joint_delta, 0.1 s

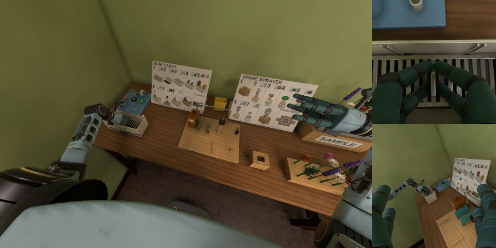R joints 16 28 22 102 -71 91 -118, 478 -248 421, 31 95 -7, 86 -31 -41, 112, tips 19 -66 131, 19 66 131, -19 66 131, -19 -66 131. L joints 6 38 13 73 47 -64 63, 507 526 67, 48 -2 -88, -5 -100 0, 0, tips 19 7 130, 19 -9 130, -19 -12 131, -19 11 131. Torso joints 865. Base. Camera 125 19 696, 58 15 -80, 25 -97 0

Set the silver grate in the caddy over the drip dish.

L500500500500500500500515t500509502i500493500m500493499r500507499 B500500500
